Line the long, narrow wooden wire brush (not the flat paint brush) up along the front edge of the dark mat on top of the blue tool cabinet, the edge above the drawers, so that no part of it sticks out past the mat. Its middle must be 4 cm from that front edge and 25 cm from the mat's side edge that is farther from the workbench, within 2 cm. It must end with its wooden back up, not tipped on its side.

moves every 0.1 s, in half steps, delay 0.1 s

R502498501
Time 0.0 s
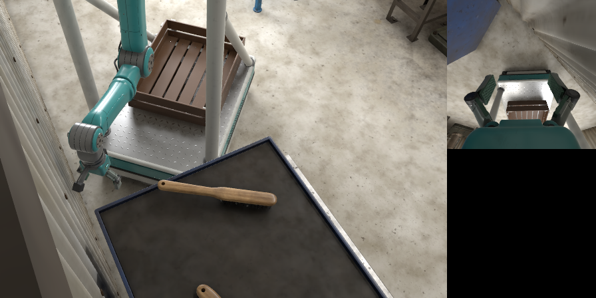C555 R417794423500600500404500528096

R503484500497500500500
R505460494492498501500
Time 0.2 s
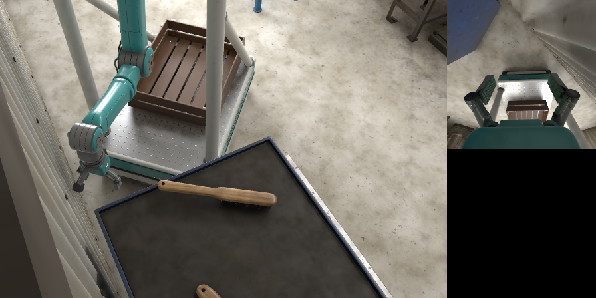C555 R417793423500600499404500528096

R512432489486494501500
R516412485480490501500
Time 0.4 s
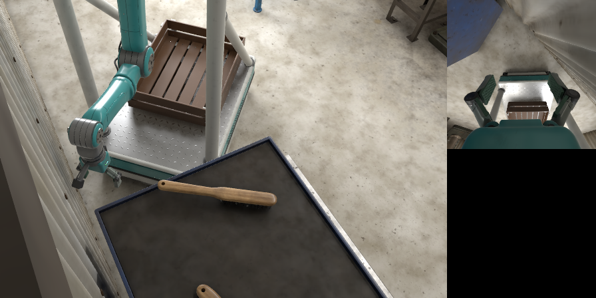C555 R419786421500600494403501526096

R519402482476484500500
R520400480476478500500
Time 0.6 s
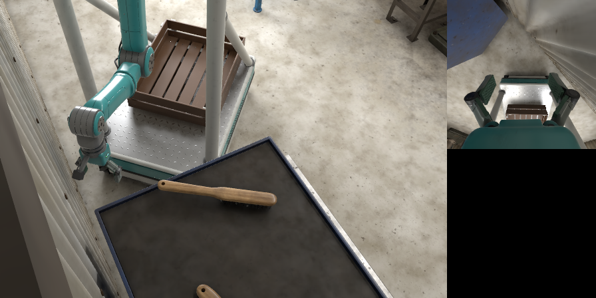C555 R421775419500599485402503520096

R521404482476474500500
R520410483477472499500
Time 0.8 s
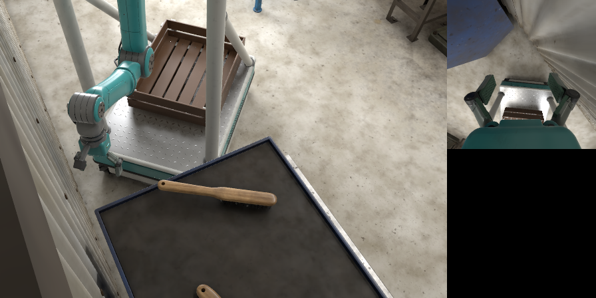C555 R423765417501597476401504511096

R520416483477472499500
R521418482476472500500
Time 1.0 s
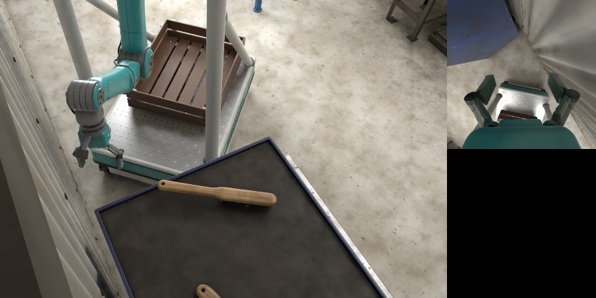C555 R425756415505595468400505499096

R521420482477470502500
R523420480477470502500
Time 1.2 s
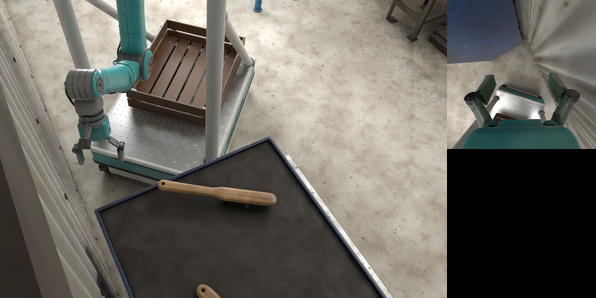C555 R428747413508592461401503488096

R524422481476472503500
R526422483476472503500
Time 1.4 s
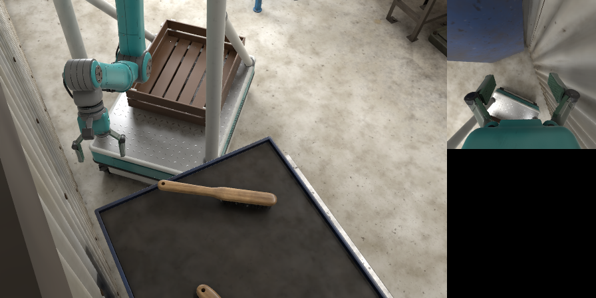C555 R430738411512588454403501477096

R527420478476472503500
R530420478478472504500
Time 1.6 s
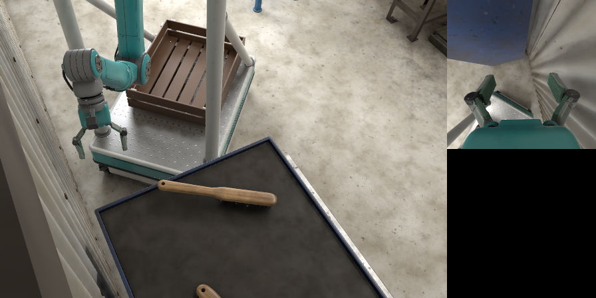C555 R433730408516584448406497466096

R531420479478472504500
R533420478476472503495
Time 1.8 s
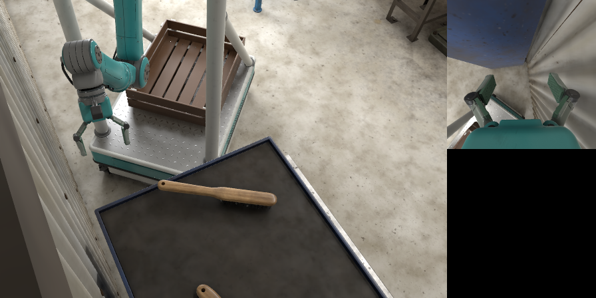C555 R437721406520579443410492457096

R535422478476472506500
R538420478476470506490
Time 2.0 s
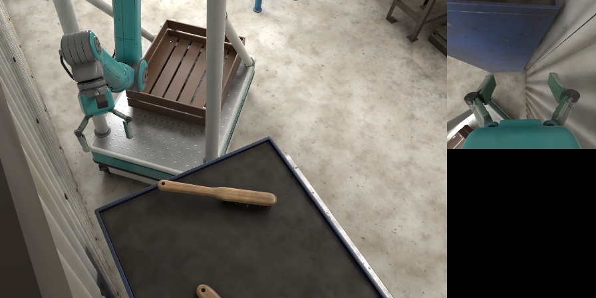C555 R441713403525575438416485449096

R541418475478470504500
R545418473479472506485
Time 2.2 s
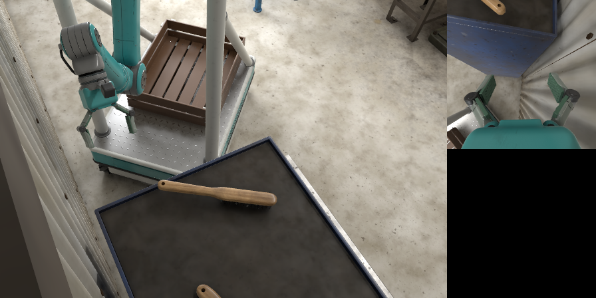C555 R445704400531570435422479441092

R551418473479472506500
R555418471479470506496
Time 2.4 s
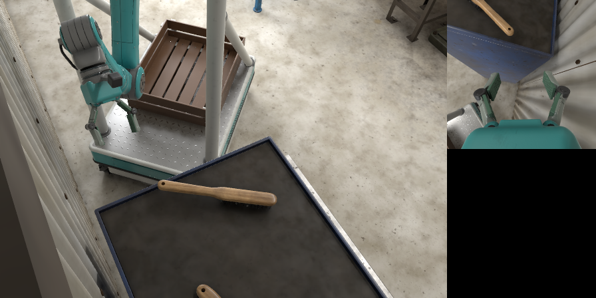C555 R451695397536566434430472435081

R560420468481468507500
R567424466482468505495
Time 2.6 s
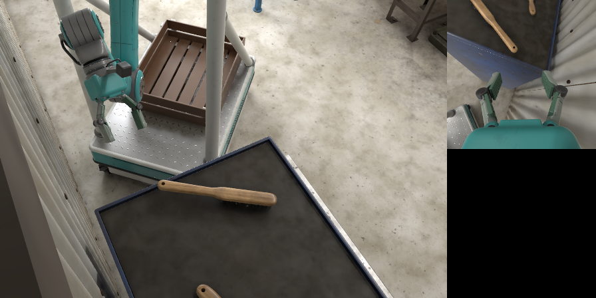C555 R457686393542562434439465429076

R576430465485470505500
R580438463489470506497
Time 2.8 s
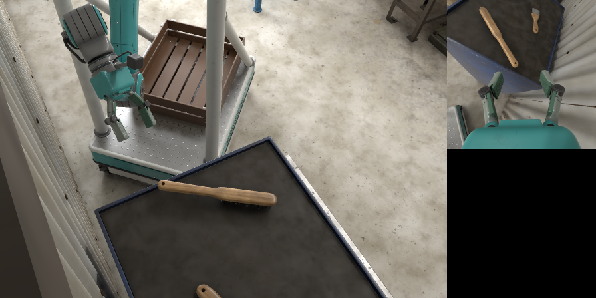C555 R466679389548559436448460424071

R587454462493470508500
R592470461496472507500
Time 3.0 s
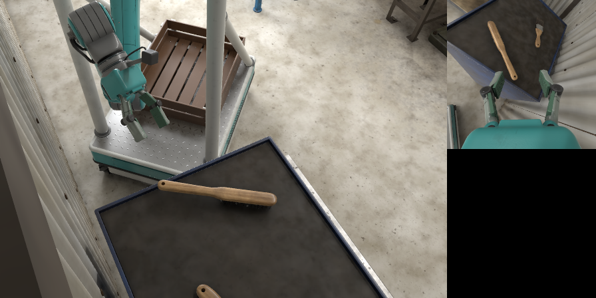C555 R475674384554560440459457420068

R595494461502474510500
R594518463508474509500
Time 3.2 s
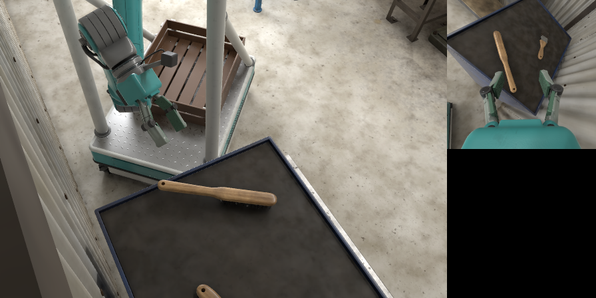C555 R486673380557562446469456416068

R586544466512478511500
R573564471516484512500
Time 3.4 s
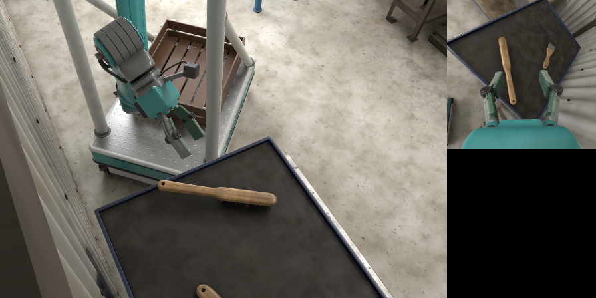C555 R496677375559567455479459411068

R561580479522488511500
R550590485525492511500
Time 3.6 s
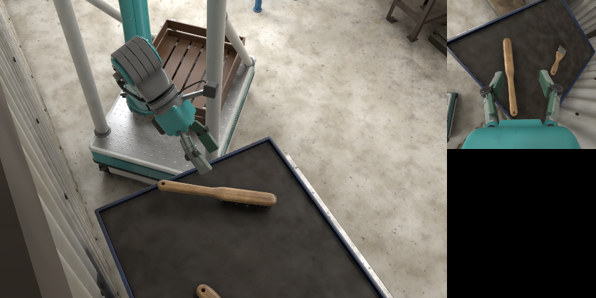C555 R503686373558573463485465407068

R535584491525498511500
R521566494522500508500
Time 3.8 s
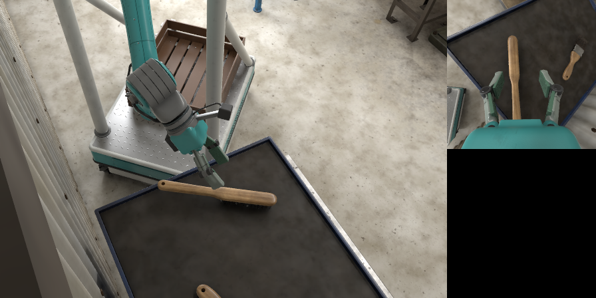C555 R507695371555578472488474404068

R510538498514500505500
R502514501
